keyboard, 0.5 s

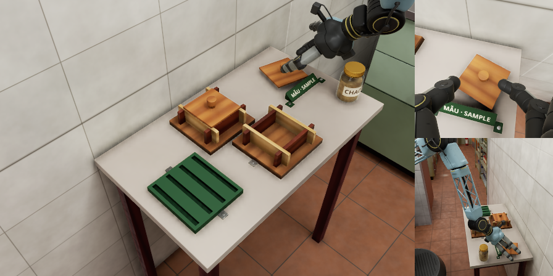R 235 689 956, -57 73 39, 57 1 82, 66, tips 0 -54 177, 30 125 157, 0 35 178, -30 125 157. Camera 766, -2 73 69, 100 3 0

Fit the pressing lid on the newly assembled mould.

> d2 f2 w5 j1 x25 thumb 0 15 0 middle 0 -2 0
